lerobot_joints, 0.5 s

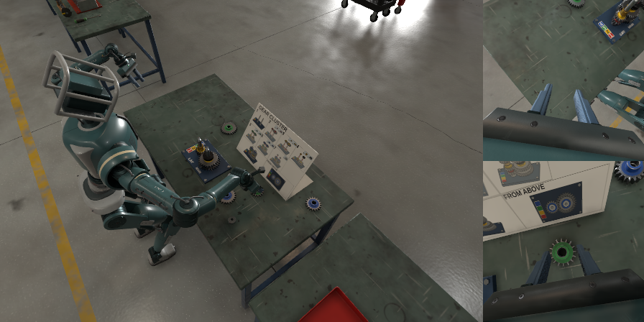R joints 100 73 -119 93 -103 43 27, 533 -448 70, 50 0 -87, 0 -100 1, 50. L joints 109 104 -90 116 -67 85 -36, 340 410 240, 30 -39 -87, -78 -62 1, 43. Torso joints 328. Base. Camera 69 -985 1213, 34 49 -80, 82 -58 -1
{"right_j1.pos": 99.6, "right_j2.pos": 73.2, "right_j3.pos": -118.7, "right_j4.pos": 93.4, "right_j5.pos": -102.5, "right_j6.pos": 42.9, "right_j7.pos": 26.9, "right_grip.pos": 45, "left_j1.pos": 108.6, "left_j2.pos": 104.3, "left_j3.pos": -89.8, "left_j4.pos": 116.3, "left_j5.pos": -67.2, "left_j6.pos": 85.0, "left_j7.pos": -36.3, "left_grip.pos": 39, "t1.pos": 327.8, "forward.pos": 0.0, "left.pos": 0.0, "turn_left.pos": 0.0}

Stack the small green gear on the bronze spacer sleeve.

{"right_j1.pos": 96.9, "right_j2.pos": 71.0, "right_j3.pos": -119.0, "right_j4.pos": 91.8, "right_j5.pos": -104.0, "right_j6.pos": 40.4, "right_j7.pos": 29.1, "right_grip.pos": 45, "left_j1.pos": 108.5, "left_j2.pos": 104.3, "left_j3.pos": -89.8, "left_j4.pos": 116.3, "left_j5.pos": -67.3, "left_j6.pos": 85.0, "left_j7.pos": -36.3, "left_grip.pos": 39, "t1.pos": 327.8, "forward.pos": -0.1, "left.pos": 0.1, "turn_left.pos": 0.0}
